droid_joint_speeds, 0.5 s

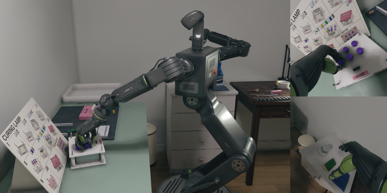R joints 85 130 -64 125 82 -76 39, 219 -565 259, 2 -1 -100, 74 -67 2, 96, tips 15 -12 123, 21 106 124, 4 106 125, -13 107 122, -28 104 102. L joints 49 114 -80 97 74 -29 47, 283 683 81, 1 0 -100, -73 -69 -1, 14, tips 14 -33 125, 23 -63 125, 6 -60 125, -10 -43 56, -22 -42 51. Torso joints 381. Base. Camera -469 1526 661, 45 -84 -31, -88 -47 -2

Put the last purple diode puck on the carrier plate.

[0.00, 0.00, 0.00, 0.00, 0.00, 0.00, 0.00, 0.00, 0.000, 0.000, 0.000, 0.000, 0.000, 0.000, 0.000, 0.000, 0.000, 0.000, 0.000, 0.000, 0.000, 0.000, 0.000, 0.00, 0.00, 0.00, 0.00, 0.00, 0.00, 0.01, 0.72, -0.003, 0.039, 0.008, 0.003, -0.030, 0.005, 0.000, -0.020, 0.003, 0.000, 0.002, 0.004, 0.000, 0.000, 0.000, 0.000, 0.000, 0.000, 0.000]
